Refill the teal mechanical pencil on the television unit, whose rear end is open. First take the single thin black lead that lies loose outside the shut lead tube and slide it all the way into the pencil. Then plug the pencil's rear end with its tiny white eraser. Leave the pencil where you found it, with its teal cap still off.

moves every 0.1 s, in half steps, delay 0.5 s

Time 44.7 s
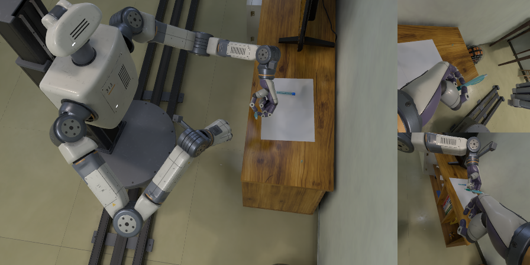C563 R480814404498599516573491567004t517533606i518561608m506543574r490541565l479539559e409801328 L517818425431539439428451549000t517465606i519445608m506455562r490457556l478458551e466814510

R497594556498466496500 L516510499496496500500
R497594556498466496500 L516508499496496500500
R495588552498470498500 L512510501496496500500
R497582550498472498500 L512508499498496500500
R498566540498476496500 L510506499498496500500
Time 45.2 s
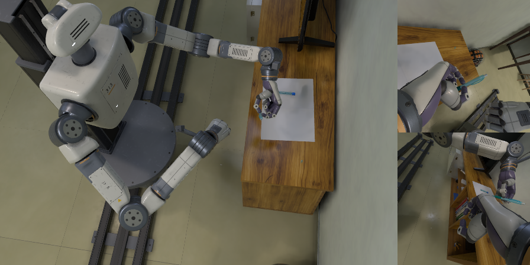C563 R477837416494599512547492588004t517533606i518561608m506543574r490541565l479539559e411810338 L521821425434537435426452548000t517465606i519445608m506455562r490457556l478458551e466814508

R498550530498482498500 L508504499
R499532518498488498500 L506504500498498500500
R500514508
L500500500
hold
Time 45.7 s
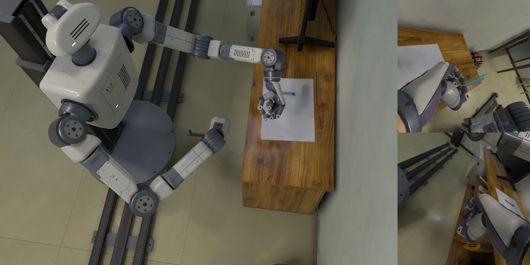C563 R476860430493599509520493598004t517533606i518561608m506543574r490541565l479539559e415816351 L525823425436535432425454547000t517465606i519445608m506455562r490457556l478458551e466815507

R500500500
hold
R500504500
R500506500e504504496 L500498500e502506500
R500510500e504508496 Le504510500
